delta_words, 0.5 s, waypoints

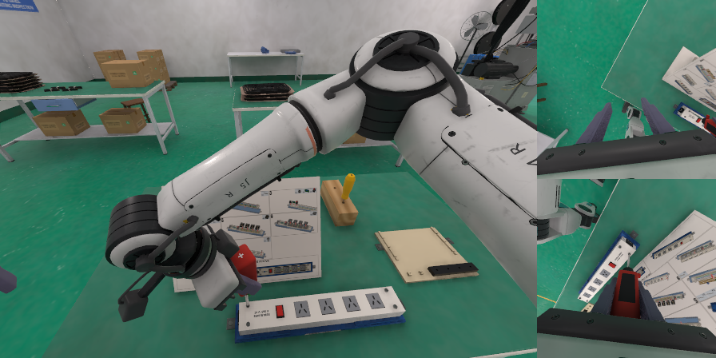R -44 407 198, 34 91 25, -58 0 81, 42. L -398 282 104, 0 100 0, 72 0 70, 67. Base. Camera 1391, 0 61 79, 100 0 0

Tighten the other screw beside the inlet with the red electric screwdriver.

R right 1 down 7 tipaway 0 close 10 L away 1 tipaway 0
